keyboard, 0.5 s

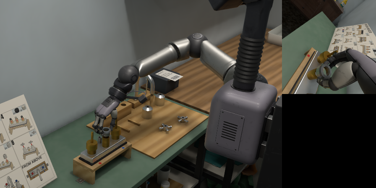R -64 778 1267, 0 100 0, -75 0 -66, 28, tips 13 18 104, 20 59 105, 5 59 105, -8 36 47. Base. Camera 928, 3 45 89, 100 -7 0

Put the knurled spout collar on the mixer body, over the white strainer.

> d1 f6 s1 x15
